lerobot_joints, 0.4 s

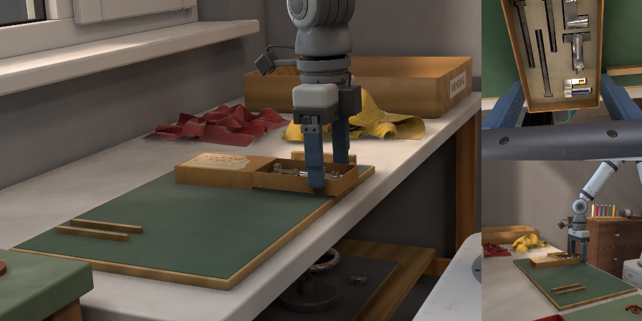R joints 30 13 133 -1 35 -29, 371 -184 37, -2 0 -100, -1 -100 0, 80. Torso joints 392. Camera -14 791 321, 46 -86 -25, -89 -46 -6
{"j1.pos": 30.4, "j2.pos": 12.6, "j3.pos": 132.9, "j4.pos": -0.5, "j5.pos": 35.4, "j6.pos": -29.3, "grip.pos": 72, "t1.pos": 392.4}

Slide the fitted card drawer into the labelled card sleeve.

{"j1.pos": 27.3, "j2.pos": 16.4, "j3.pos": 127.0, "j4.pos": -0.5, "j5.pos": 37.5, "j6.pos": -25.5, "grip.pos": 71, "t1.pos": 392.5}
